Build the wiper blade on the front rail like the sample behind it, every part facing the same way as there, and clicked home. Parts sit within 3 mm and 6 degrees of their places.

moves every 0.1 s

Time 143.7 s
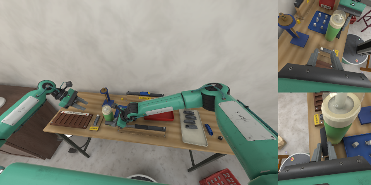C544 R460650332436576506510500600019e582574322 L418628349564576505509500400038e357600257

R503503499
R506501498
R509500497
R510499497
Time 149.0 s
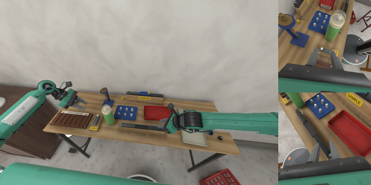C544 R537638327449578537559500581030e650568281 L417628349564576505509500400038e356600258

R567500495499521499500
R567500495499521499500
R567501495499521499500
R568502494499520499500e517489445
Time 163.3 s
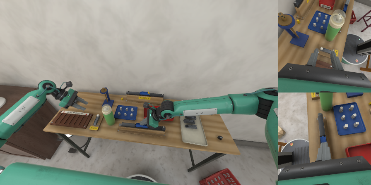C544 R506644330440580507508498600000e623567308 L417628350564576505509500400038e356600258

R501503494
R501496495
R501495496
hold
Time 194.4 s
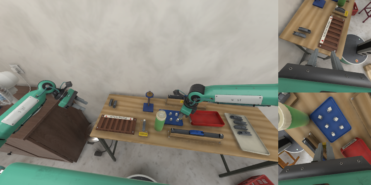C544 R569635336493600505551500586011e643543290 L417628349564576505509500400038e356600257

R536492454500466500500e532497454
R545491457500472500500e537507442
R553492466499479500500e535516437
R555498474499485500500e526517442
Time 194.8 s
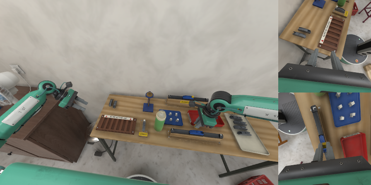C544 R588633321491600502516500599011e658545267 L417628349564576505509500400038e356600258

R539510485499491500500e514512465
R519518493
R506515497500499499500
R501505499
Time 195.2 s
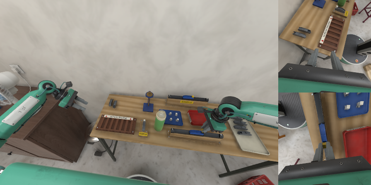C544 R596638318491600501510500600011e662549257 L417628349564576505509499400038e356600258

hold
hold
hold
hold
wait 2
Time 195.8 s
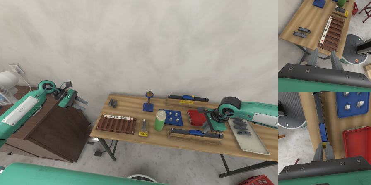C544 R596638318491600501510500599011e662549257 L417628349564576505509500400038e356600258

R499500499
hold
R499499500
hold
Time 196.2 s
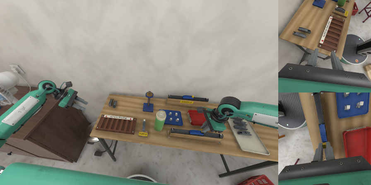C544 R596638319491600501510500599011e662549257 L417628349564576505509500400038e356600258

hold
hold
R503503498
R506506497500501499500
R505507497
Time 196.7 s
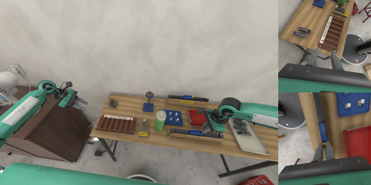C544 R597640318492600501511500599011e662550257 L417628349564576505509500400038e356600258

R502504499
R500503499e500506501
R500503499e501509499
hold
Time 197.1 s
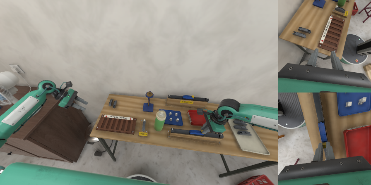C544 R597641318492600501511500599011e662552257 L417628349564576505509500400038e356601258

hold
hold
R500503499
R500506499
R500509499
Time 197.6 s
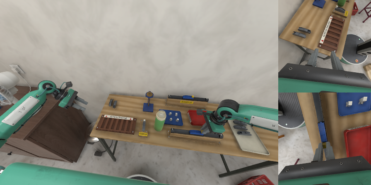C544 R597643318492600501511500599011e662553257 L417628349564576505509500400038e356600258

R500509499
R500509499
R500510499
R500513499
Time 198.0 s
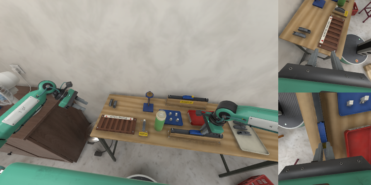C544 R597645319493600501511499599011e662554259 L417628349564576505509500400038e356601258

R500515498
R500514498
R500512498
R500508498
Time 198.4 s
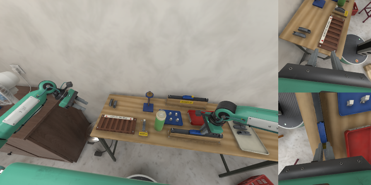C544 R597645319493600501511499599011e662554259 L417628350564576505509500400038e356601259

R500505498
R500502498
R500499498
hold
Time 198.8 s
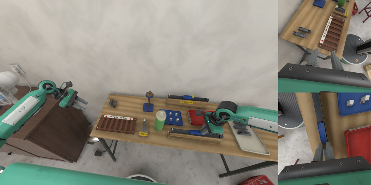C544 R597645318492600501511500599011e662554258 L417628349564576505509500400038e356600258

hold
R500499498500500500527
hold
R500499499
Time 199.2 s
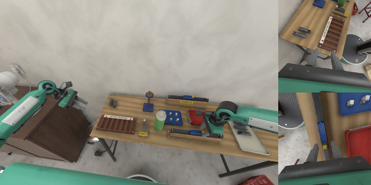C544 R597645318492600501511500599038e662554257 L417628349564576505509500400038e356600258

hold
R500496500
R501480499
R504462499
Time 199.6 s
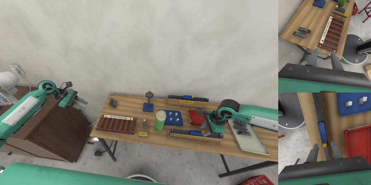C544 R597640318492600501511500599038e662553256 L417628349564576505509500400038e356600257

R515450497e507487474
R527449496e507489468
R529458495
R524470496
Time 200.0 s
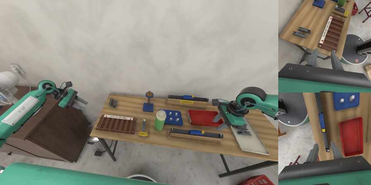C544 R607621317492600501511500599038e665549244 L417628349564576505509500400038e356600258

R514485498
hold
R501499499
hold
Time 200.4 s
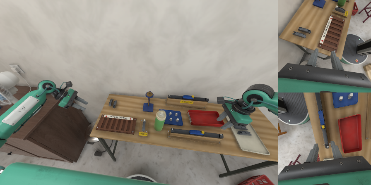C544 R610619317492600501511500599038e666549241 L417628349564576505509500400038e356600258

hold
hold
hold
hold
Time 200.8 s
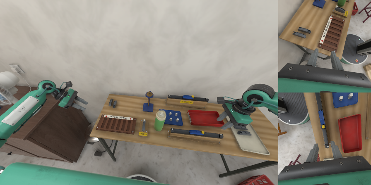C544 R610619317492600501511500599038e666549241 L417628349564576505509500400038e356600258

hold
hold
hold
hold
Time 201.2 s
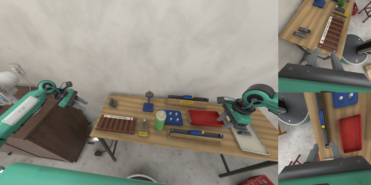C544 R610619317492600501511500599038e666549241 L417628349564576505509500400038e356600258

done
